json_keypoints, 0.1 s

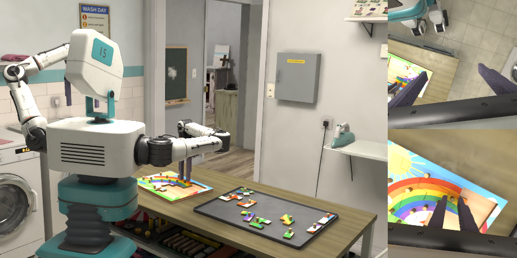R 535 -197 44, 0 0 -100, -28 -96 0, 26. L 356 236 406, 0 0 -100, 0 100 0, 128. Base. Camera -1274 -709 697, 95 25 -21, 26 -97 2
{"right": {"points": [534.1, -197.5, 164.3, 541.0, -175.1, 44.4, 528.1, -219.6, 44.3]}, "left": {"points": [356.3, 235.7, 525.6, 356.1, 309.7, 405.6, 356.2, 161.7, 405.6]}, "base": [0.0, 0.0, 0.000]}

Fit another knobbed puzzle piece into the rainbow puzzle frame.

{"right": {"points": [521.8, -225.5, 186.3, 528.2, -203.2, 66.3, 515.7, -247.8, 66.3]}, "left": {"points": [356.1, 235.8, 525.6, 356.0, 309.8, 405.6, 356.1, 161.8, 405.6]}, "base": [0.1, 0.0, 0.000]}
